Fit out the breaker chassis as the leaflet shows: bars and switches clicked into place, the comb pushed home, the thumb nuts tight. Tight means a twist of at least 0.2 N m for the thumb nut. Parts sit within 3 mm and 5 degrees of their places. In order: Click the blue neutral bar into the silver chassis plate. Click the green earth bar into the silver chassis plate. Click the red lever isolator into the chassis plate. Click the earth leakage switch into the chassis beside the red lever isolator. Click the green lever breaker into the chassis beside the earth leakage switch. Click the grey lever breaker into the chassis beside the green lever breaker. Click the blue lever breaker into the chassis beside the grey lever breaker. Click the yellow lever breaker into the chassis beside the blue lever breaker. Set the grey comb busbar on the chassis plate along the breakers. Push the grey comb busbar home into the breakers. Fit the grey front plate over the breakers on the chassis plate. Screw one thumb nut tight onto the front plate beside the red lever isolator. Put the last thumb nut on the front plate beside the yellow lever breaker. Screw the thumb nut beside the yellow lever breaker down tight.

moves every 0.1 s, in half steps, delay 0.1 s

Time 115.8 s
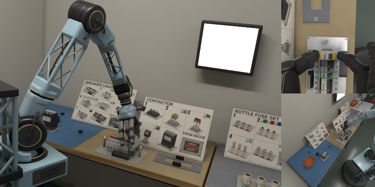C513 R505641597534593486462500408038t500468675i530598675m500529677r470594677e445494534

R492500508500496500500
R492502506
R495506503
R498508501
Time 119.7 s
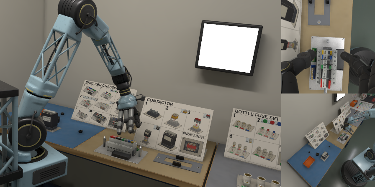C513 R503628598535593487464500407060t500457676i530618663m500541678r470622659e437490529

Ri500504496
Rt500499500
Rt500492503i500496504m500507502r500496504
Rt500476505i500485511m500519503r500485511
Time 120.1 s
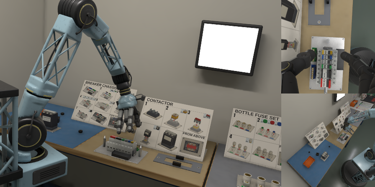C513 R503628598535593486464500407060t500457676i530624657m500541678r470624657e437490529

Rt500461503i500474518m500537503r500474518
Rt500459498i500472517m500538499r500471517
Ri500479511r500479511
Rt500483495m500517496
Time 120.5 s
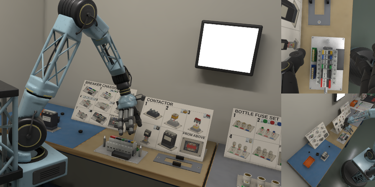C513 R503628598535593486464500407125t500425680i530603673m500573682r470602673e437490529

Rt500491497
Rt500496499i500498501
R499498502502502501500t500499499i500497500m500499499r500497500
R503490513508506502500t500505500i500494501m500494500r500494501
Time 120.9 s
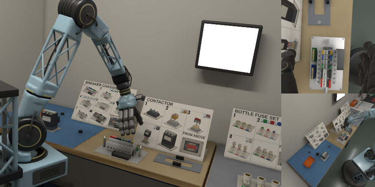C513 R503628598535593486464500407152t500408676i530591678m500589678r470591678e437490529

R504478530514512502500t500508500i500491500m500491500r500491500
R501462558518518503500t500510500i500490500m500490500r500490500
R494452583518520503500t500510500i500490500m500489500r500489500
R485448600514516502500t500509500i500490500m500489500r500489500
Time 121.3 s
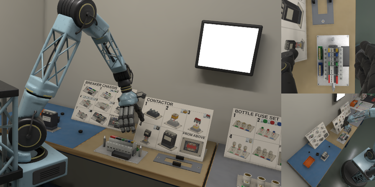C513 R504624605533594491457507410142t500415676i530582678m500580678r470581678e436490529

R479452602508512502500t500507500i500489500m500489500r500489500
R474456605504508501500t500506499i500489500m500489500r500489500
R473460607500506500500t500506499i500489500m500489500r500489500
R473464607498504501500t500507499i500491500m500496500r500496500
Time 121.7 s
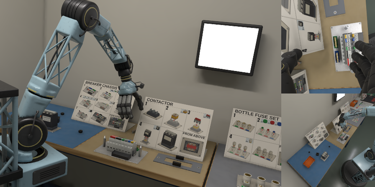C513 R500613626531595494448512416119t500425677i530569678m500567678r470568678e439493535

R475470607496502501500t500508500i500496500m500496500r500495500
R482482611495500503500t500509500i500497500r500497500
R490496613495498505500t500501501m500497500
R505518611495496509500t500514501i500490500m500490500r500491500
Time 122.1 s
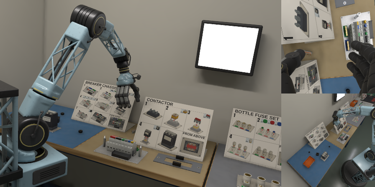C513 R495607645530595491446510416107t500431676i530561678m500561678r470562678e445500550

R517540604498494514500t500500499i500499500m500499500r500499500
R534562590500492516500t500503499
R544578576502490517500t500499499
R549588563502488517500
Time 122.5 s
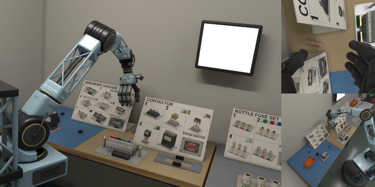C513 R497614669521597489448501415096t500437676i530558678m500557678r470558678e456516568

R550594553504488518500t500501500
R549600542504490516500
R545602531503492511500
R535594516503494505500
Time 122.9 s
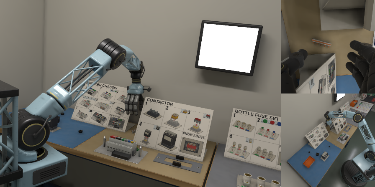C513 R507632681509599491455496411098t500438676i530559678m500559678r470559678e468535580

R526580503501496502500
R518556496
R514540495
R507522498
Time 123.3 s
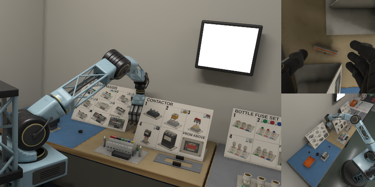C513 R512649683506599491457495410098t500438676i530559678m500559678r470559678e474546584

hold
hold
hold
R500526500
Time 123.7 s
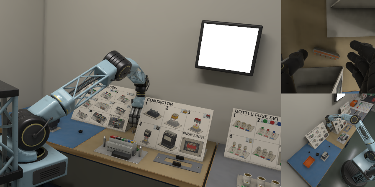C513 R513651683507599492457495410098t500438676i530559678m500559678r470559678e475547584

R498552501502500501500
R498560501
R500542500
R500522500
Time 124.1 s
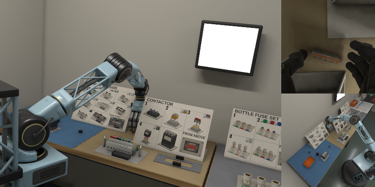C513 R513658683506599492457496410098t500438676i530559678m500559678r470559678e476550585

hold
hold
hold
hold
